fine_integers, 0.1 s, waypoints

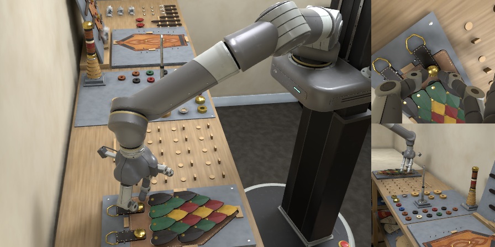R 699 197 54, -3 -3 -100, -74 -67 4, 17, tips 0 -21 176, 30 122 160, 0 19 178, -30 121 160. Base. Camera 864 953 861, -30 -75 -59, -93 36 2
69894,19708,5395,28361,-12672,-248,1724,0,-2146,17575,3034,12164,15982,0,1908,17770,-3034,12057,16046,0,0,0

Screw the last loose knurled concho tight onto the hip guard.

69880,19724,5332,30975,-1790,-52,1824,0,-2020,17488,3034,12369,15769,0,1862,17743,-3034,12387,15773,-2,1,-6
